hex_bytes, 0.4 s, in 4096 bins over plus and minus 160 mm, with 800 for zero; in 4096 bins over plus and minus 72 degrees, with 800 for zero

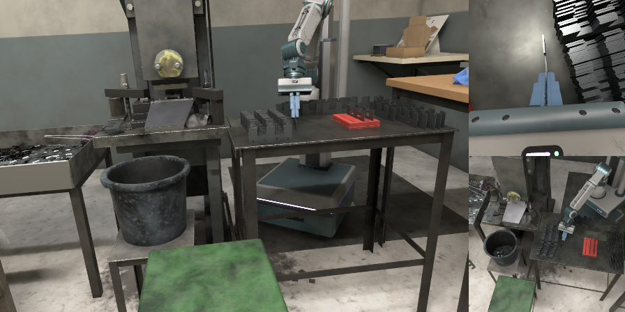R 190 242 1126, -5 90 -43, -100 -1 10, 1. Base. Camera 983, -2 32 95, 100 5 0

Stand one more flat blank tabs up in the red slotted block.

8877FB6D78057FF7F4FFC800800800
